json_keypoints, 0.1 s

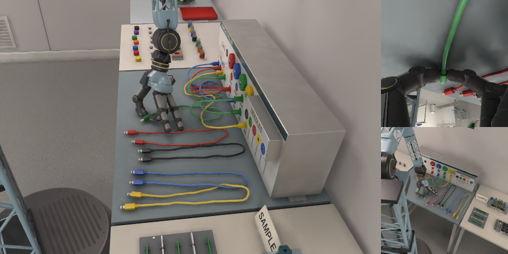R 441 -159 857, -39 -18 -90, 31 -95 5, 10, tips 0 -19 157, 30 124 158, 0 14 159, -30 119 162. Camera 35 -1026 1566, 44 65 -62, 84 -54 3
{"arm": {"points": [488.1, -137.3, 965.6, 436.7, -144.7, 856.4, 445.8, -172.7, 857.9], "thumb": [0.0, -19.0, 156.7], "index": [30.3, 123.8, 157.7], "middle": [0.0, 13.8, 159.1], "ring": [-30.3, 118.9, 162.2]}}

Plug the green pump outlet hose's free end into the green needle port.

{"arm": {"points": [488.4, -137.7, 976.0, 437.6, -148.6, 867.3, 443.8, -167.6, 868.2], "thumb": [0.0, 3.9, 142.6], "index": [30.3, 116.1, 163.9], "middle": [0.0, -21.2, 133.1], "ring": [-30.3, 110.3, 168.2]}}
